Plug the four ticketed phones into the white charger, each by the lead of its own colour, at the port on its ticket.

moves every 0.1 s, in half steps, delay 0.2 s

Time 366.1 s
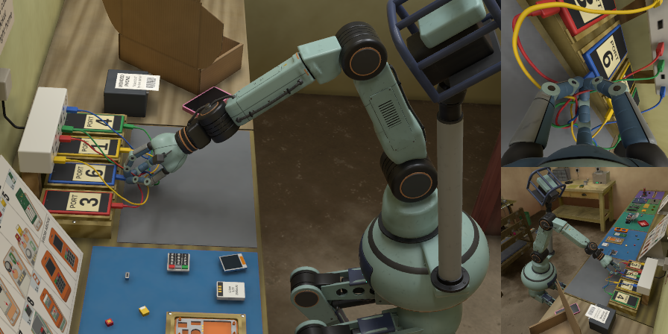C538 R457800617423563492460461583000t500491647i505503644m492504646e578715633

hold
R492498501
R494498501
R496500500
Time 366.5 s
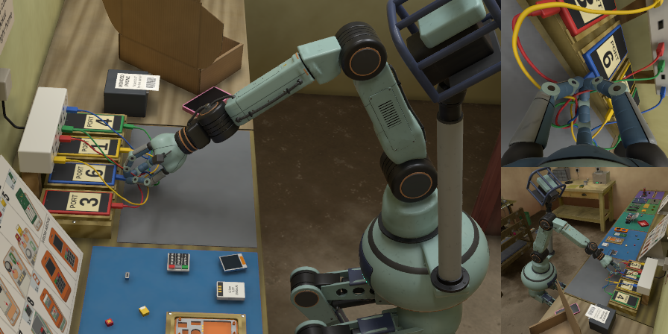C538 R457800617423563492460461583001t500491647i505503644m491504646e578715633

R500500502
R502500502
R502500502
R502500500t500508496i496498498m508494496
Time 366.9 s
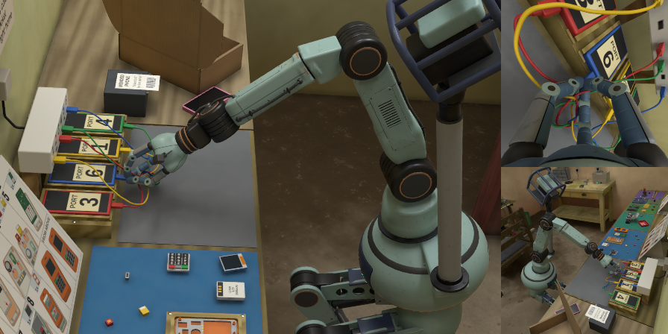C538 R457800617423563492459461583000t500491647i505503644m492505646e578714633

Rm508494495
hold
Rt500507497i498498499m506495496
hold
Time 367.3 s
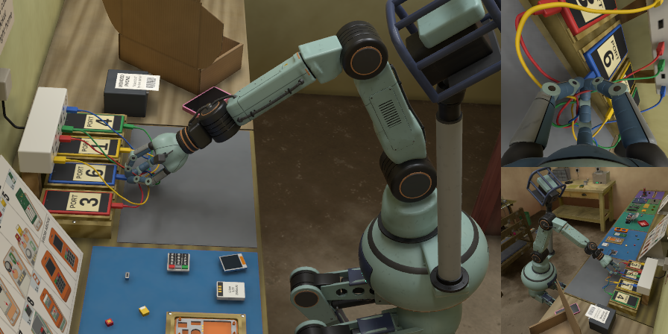C538 R458800617423563492460461583000t500492647i505504644m493506646e579714633

R502500500
Rt500508496i497497498m507494496
R504502502i496497498m508493496
hold
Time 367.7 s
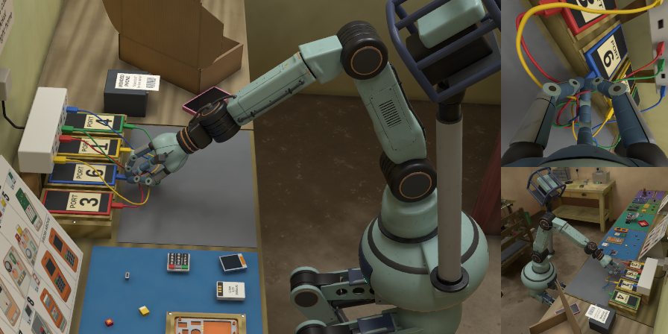C538 R458800617423563492459461583000t500492647i505504644m493506646e579714633

R504500500t500507497i498498499m506494496
hold
Rm506494496
Ri497498498
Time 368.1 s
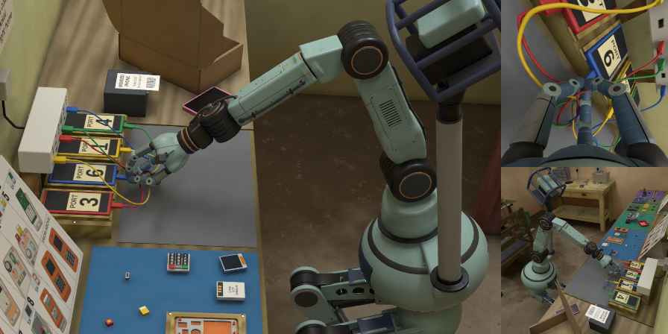C538 R458800617423563492460461583000t500492647i505504645m493506647e579714633

hold
R500502500t500502497i501500499m502496497
Rt500494499i507503501m495500499
R502500500t500489499i511505502m490503500
R504498500t500489500i510505502m490504500
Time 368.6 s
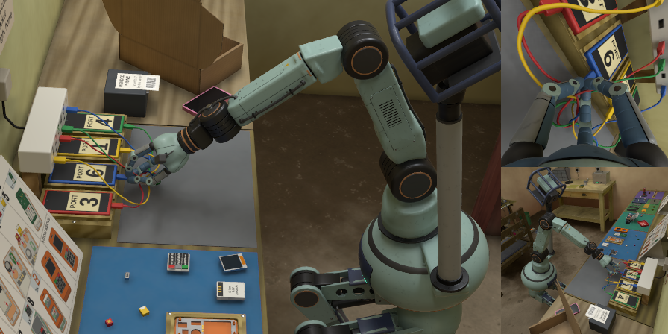C538 R458800617423563492460461583001t500492647i506504644m493507646e579714633

R506496499m490503501
R506492501m492502501
R508488501
R510486501m495500501
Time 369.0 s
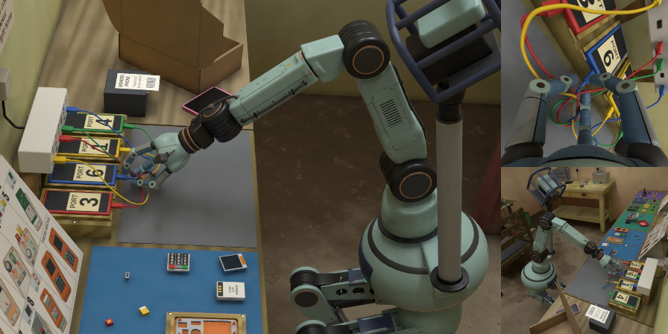C538 R459799617423563492460461583022t500480646i516509646m485511646e580714634

R510480503m496499501
R508474505m498499501
R508468505m502499500e520490504
R506464503m504499499
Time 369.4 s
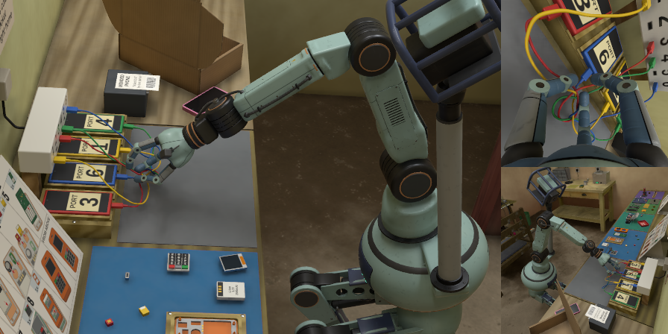C538 R461796617422562492460461583026t500480646i517509646m479511647e583712634

R510456501
R510454501t500501500
R506470503m501500500
R502480504
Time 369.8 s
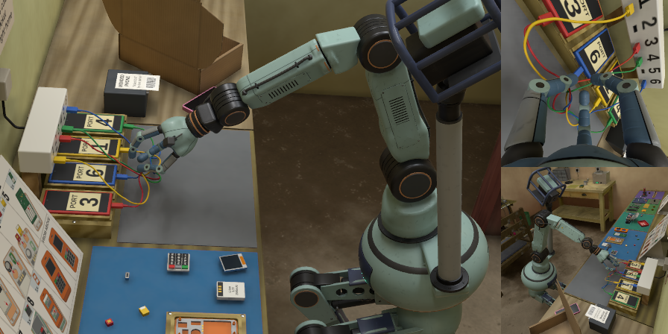C538 R463787618422562492460461583024t500480646i517509646m482510646e587710635

R500488502
hold
hold
hold
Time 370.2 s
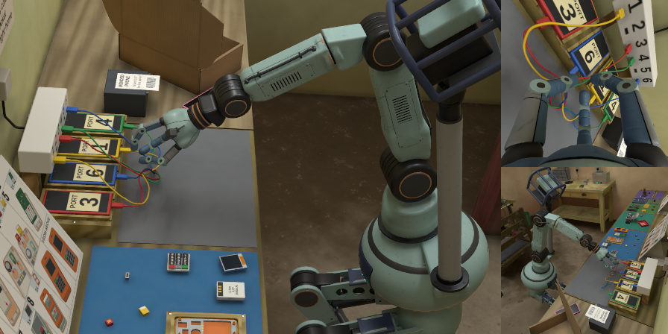C538 R463784619422563492460461583023t500481646i517509646m483510646e590709635

hold
R502488504t500487500i511507500m489506500
R503474508t500481500i516510500m484509500
R505452514t500484500
R508434519m492505500
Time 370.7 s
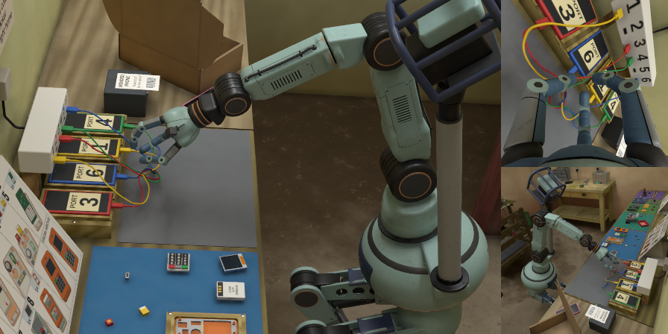C538 R463782619423563492460461583036t500474646i522513646m478512646e590709635

R508422523
R508420523
R508422521
R508428521
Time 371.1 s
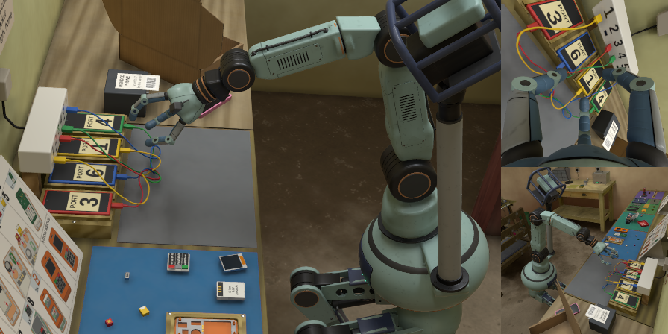C538 R465767624423563492460461583060t500462646i533519646m467519646e596707636

R505448516
R505466510500500500500
R502484504
R500496502
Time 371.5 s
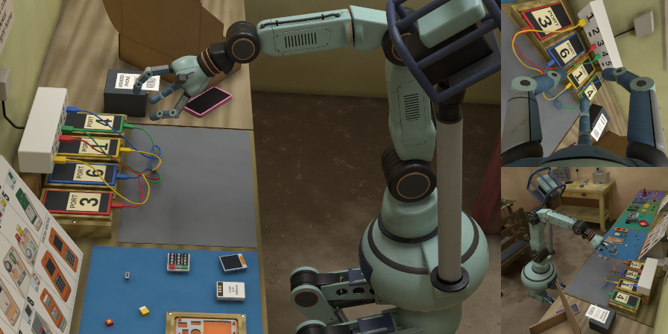C538 R466754628423563492460461583060t500462646i533519646m467519646e601705637

hold
hold
hold
hold
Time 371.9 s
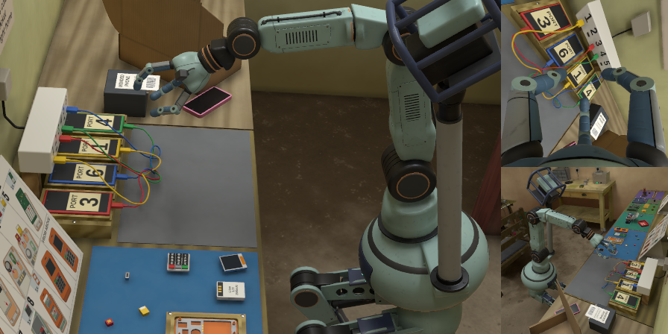C538 R466753628423563492460461583060t500462646i533519646m467519646e601705637

hold
hold
hold
hold
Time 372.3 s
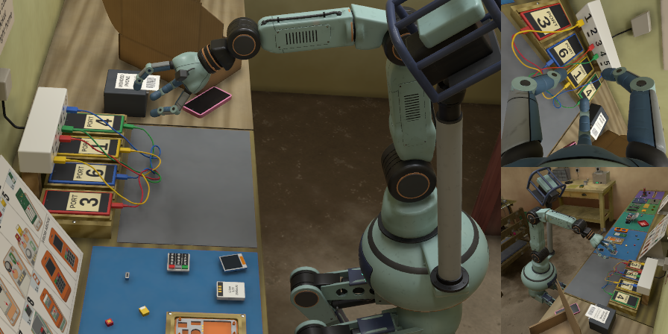C538 R466753628423563492460461583060t500462646i533519646m467519646e601705637

done
